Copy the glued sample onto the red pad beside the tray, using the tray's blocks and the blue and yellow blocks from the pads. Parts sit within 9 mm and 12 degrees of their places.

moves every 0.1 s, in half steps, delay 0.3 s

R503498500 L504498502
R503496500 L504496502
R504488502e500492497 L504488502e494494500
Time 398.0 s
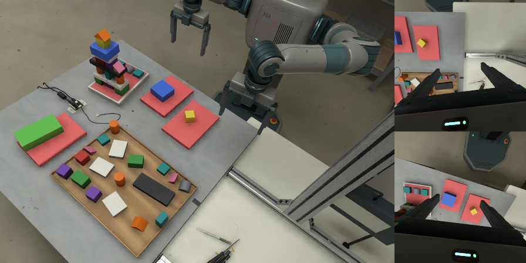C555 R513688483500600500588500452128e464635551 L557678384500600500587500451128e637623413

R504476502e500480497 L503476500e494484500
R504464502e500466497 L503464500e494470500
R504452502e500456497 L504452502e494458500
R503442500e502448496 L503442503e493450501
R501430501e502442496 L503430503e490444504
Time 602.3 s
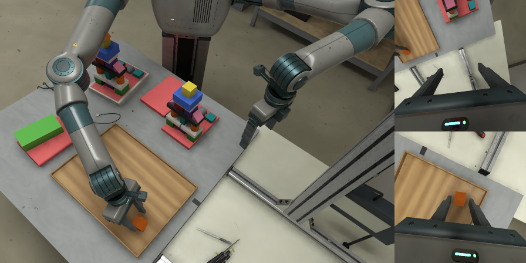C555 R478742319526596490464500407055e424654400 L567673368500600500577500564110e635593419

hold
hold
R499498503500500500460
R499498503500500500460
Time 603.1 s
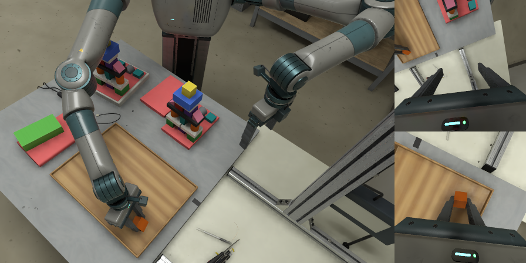C555 R478750319525596491464500407038e428658401 L568673368500600500577500564110e635593419

R499494504
R499480504
R499460504
R500434506500498500500
R504414511500492500500
R508402521500478500500
R511398530500464500500
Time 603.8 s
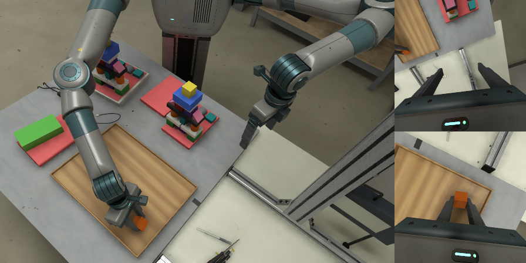C555 R478748319525596490464500407038e427657400 L568673368500600500577500564110e635593419

R511406536500454500500
R512416540502450499500
R514426544502448499500
R515432548502448499500
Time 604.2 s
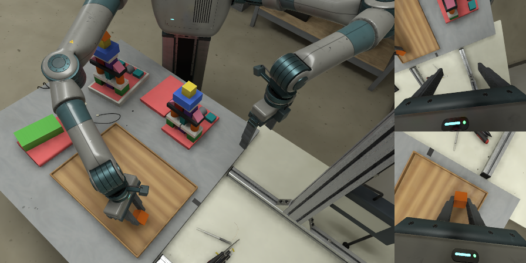C555 R479734322526596492473499404038e421649400 L567673368500600500577500564110e635593419

R519436553502448499500
R520440556502448499500
R519442559502448499500
R519444559500448500500 L499498503
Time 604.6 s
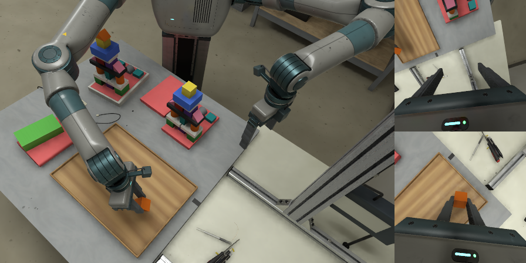C555 R481721328527596500501500400038e417643400 L568673368500600500577500564110e635593419

R519448563500448500500
R521452565500448500500
R522454566502448499500
R523458568502448499500e505478496
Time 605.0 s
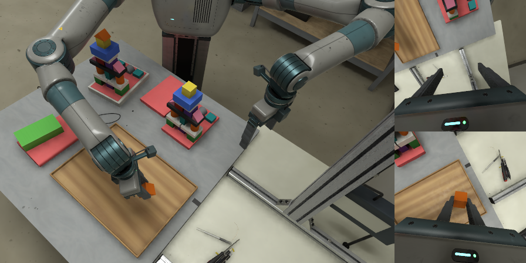C555 R484713336526596507526500403038e416639400 L568673368500600500577500564110e635593419

R523458568502448499500e507476495
R521460569502448499500
R522460571503448501500
R521460569500448500500
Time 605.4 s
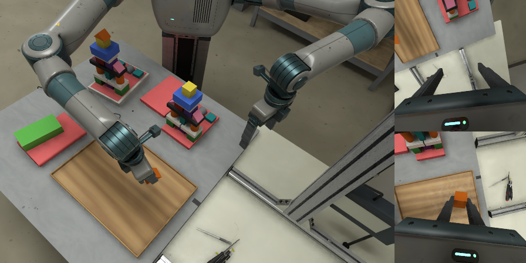C555 R488705347523596515556500417038e414635400 L567673368500600500577500564110e635593419

R523460568500448500500
R521462569500448500500
R521462569502448499500
R521462569503448501500
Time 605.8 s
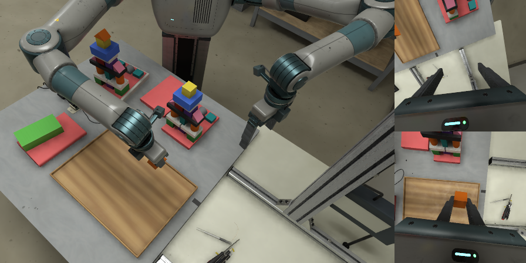C555 R491699356518596520575500434038e415631399 L567673368500600500577500564110e635593419

R520462567502448499500
R521462569500448500500
R521462569500448500500
R521462569500448500500
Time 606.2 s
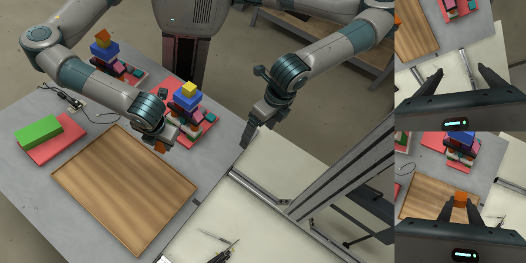C555 R495693368511596525592500462038e417628398 L567673368500600500577500564110e635593419

R520462567503450501500
R519462565503450501500
R519462565503448501500
R521462565500448500500e535474491
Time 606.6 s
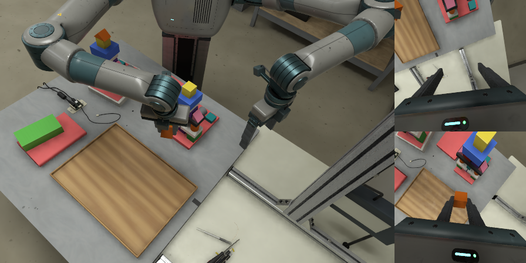C555 R499687379503596526599500490038e420625397 L567673368500600500577500564110e635593419

R522462566500448500500e538462493
R522462566500448500500e538442495
R520464567500448500500e537450495
R520464567502448499500e537458495
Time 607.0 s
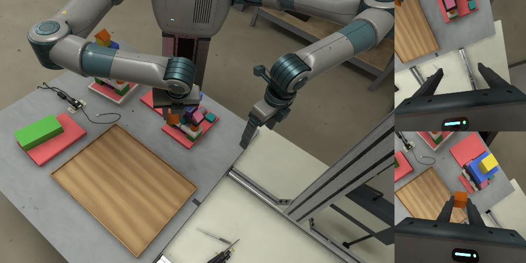C555 R502681389495596527598500519038e425622396 L568673368500600500577500564110e635593419

R520466567502448499500e539462496
R522468566502450499500e542448500
R523468570500450500500e549446501
R525470576500452500500e553458500
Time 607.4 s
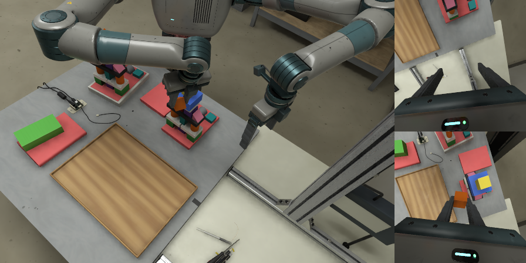C555 R506676398488596524590500543038e430613395 L568673368500600500577500564110e635593419

R527478582500460500500e552476498
R527488582502470499500e550488497
R521506565
R514518544502492499500
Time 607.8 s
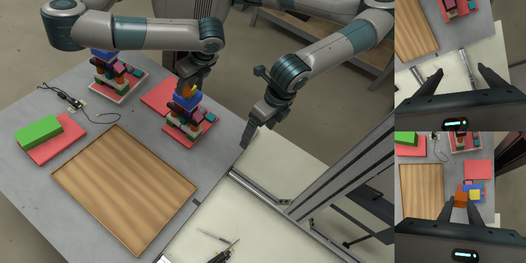C555 R510670411481596519572500569038e438605395 L568673368500600500577500564110e635593419

R507520525
hold
hold
hold
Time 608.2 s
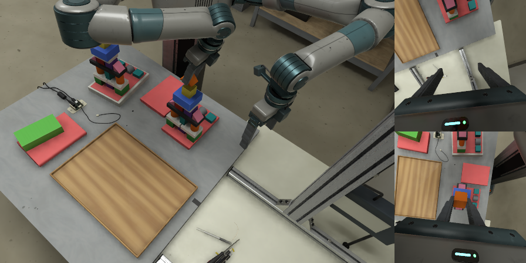C555 R514670421479596517562500578038e445604395 L568673368500600500577500564110e635593419

hold
hold
hold
hold
R496500501
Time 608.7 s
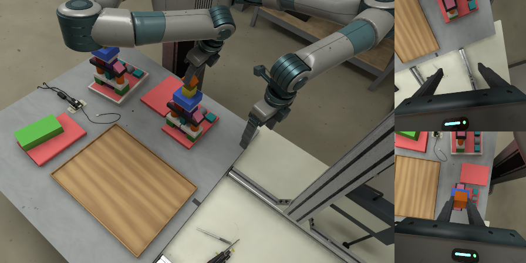C555 R515672423479596517562499579038e446605394 L568673368500600500577500564110e635593419

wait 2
R499514503498500501500
R499530503
R499536503
R498528501
R498518501
hold
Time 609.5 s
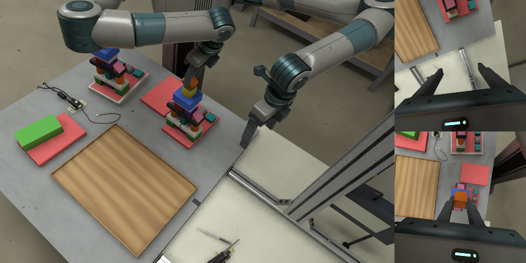C555 R515674423478596517562500579038e446606394 L568673368500600500577500564110e635593419

hold
R499500503500500500515
hold
hold
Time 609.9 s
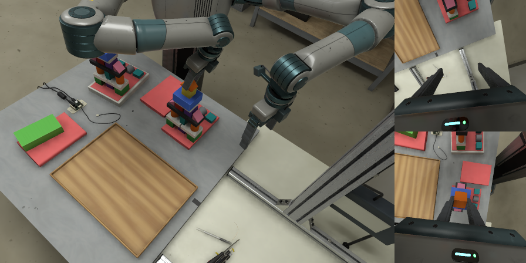C555 R515678422478596517562500579038e447609394 L568673368500600500577500564110e635593419

hold
R497496503
R497482503
R496464501
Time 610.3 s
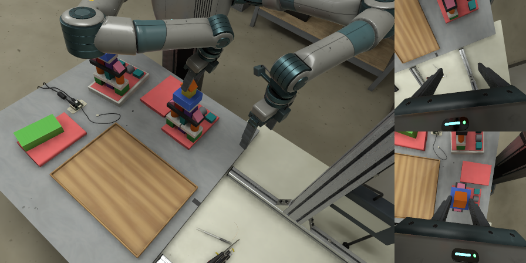C555 R515678423478596517562500579053e447609394 L568673368500600500577500564110e635593419

R494438500
R482422498500502500500e479448512
R451420488500510500500
R413430478500522500540
R382450468500534500540
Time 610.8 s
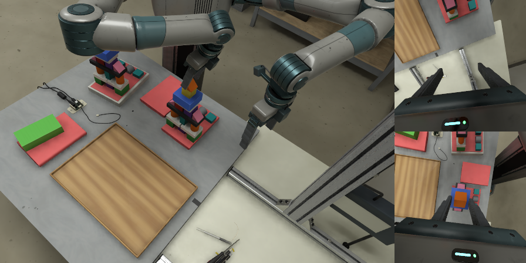C555 R515675422478596517562500579053e446607394 L568673368500600500577500564110e635593419

R366468464500540500536
R358482460500542500500e340506545
R359490462501544502500e345508554
R363496463501544502500e354514560
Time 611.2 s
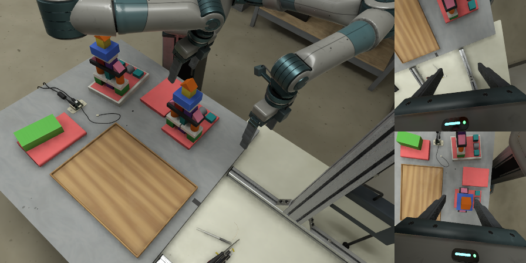C555 R507663420480596518567500574089e433599397 L568673368500600500577500564110e635593419

R368500465501542502500e368518563
R382504468501534502500e387524558
R398508471501526502500e410522552
R424514479
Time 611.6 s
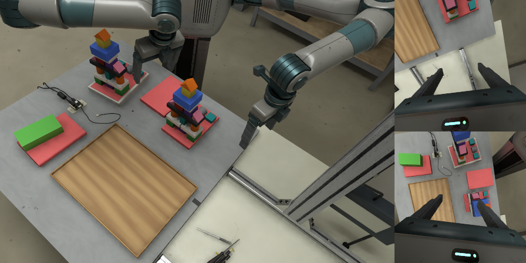C555 R482660412486596523585500553110e407600405 L567673368500600500577500564110e635593419

R446516486498508501500
R469512492
hold
hold
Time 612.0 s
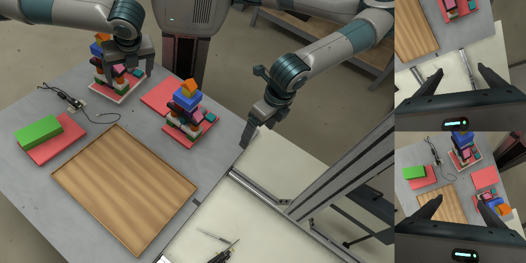C555 R464662407490596526592500539110e390604414 L567673368500600500577500564110e635593419

hold
hold
hold
hold
R503498503
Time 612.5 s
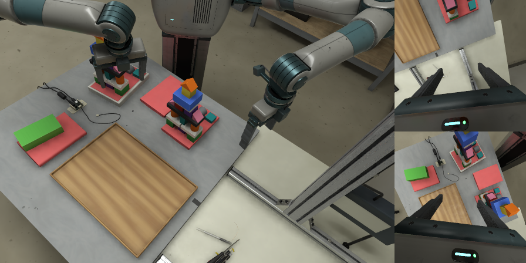C555 R460663406490596525593500537110e387605417 L567673368500600500577500564110e635593419

hold
hold
hold
hold
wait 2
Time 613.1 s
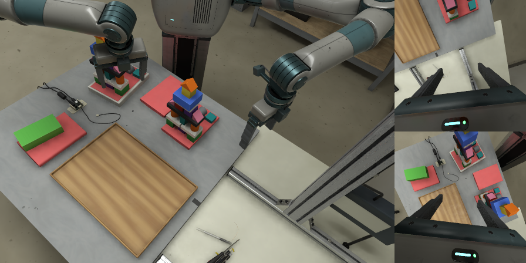C555 R461663406490596525593500537110e388605416 L567673368500600500577500564110e635593419

hold
hold
hold
hold
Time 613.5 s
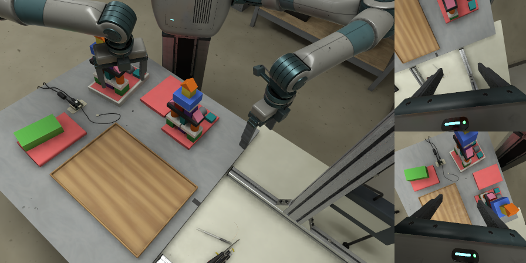C555 R461663406490596525593500537110e388605416 L567673368500600500577500564110e635593419

hold
hold
hold
hold
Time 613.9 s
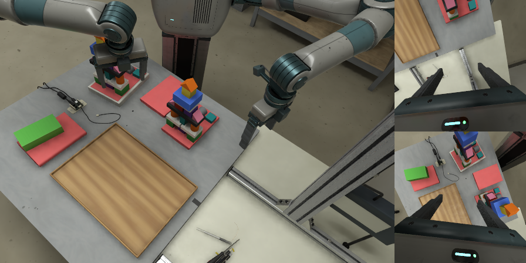C555 R461663406490596525593500537110e388605416 L567673368500600500577500564110e635593419

done
